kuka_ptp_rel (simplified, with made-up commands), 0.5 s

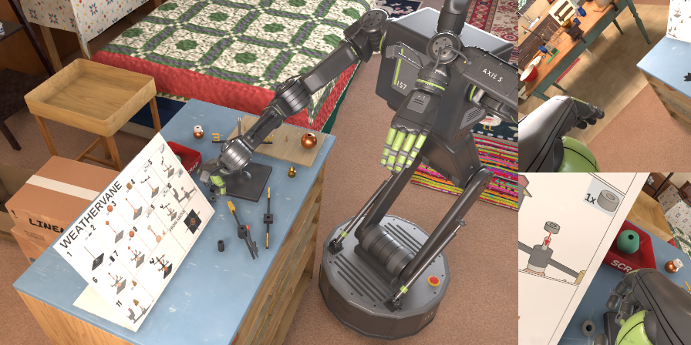R joints 58 11 -48 47 9 -98 102, 626 -254 42, 2 2 -100, 17 -99 -2, 18, tips 17 24 106, 17 70 107, 6 44 74, -10 40 66, -21 39 60. L joints 125 49 -88 128 89 -102 94, 383 180 389, 0 0 -100, -95 -31 0, 96, tips 15 12 123, 21 -106 124, 4 -106 125, -13 -107 122, -28 -104 102. Torso joints 428. Base. Camera 1077 639 1059, -42 -59 -69, -81 58 -1

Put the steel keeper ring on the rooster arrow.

R: PTP_REL {A1 -0.02, A2 -2.21, A3 -0.42, A4 -6.48, A5 -0.48, A6 4.20, A7 -0.73}
